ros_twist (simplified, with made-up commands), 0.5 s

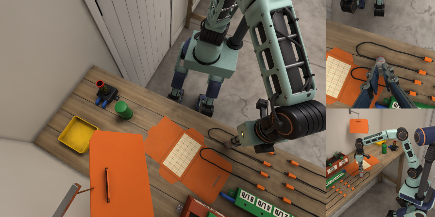R 483 181 100, 1 2 -100, -37 93 1, 13. Base. Camera 632 -39 668, -32 -13 -94, -30 95 -3

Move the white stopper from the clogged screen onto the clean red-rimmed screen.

twist: {linear: {x: 0.000, y: 0.002, z: 0.024}, angular: {x: 0.00, y: 0.00, z: 0.00}}
gripper: {position: 0.008}
cmd_vel: {linear: {x: 0.000, y: 0.000}, angular: {z: 0.000}}
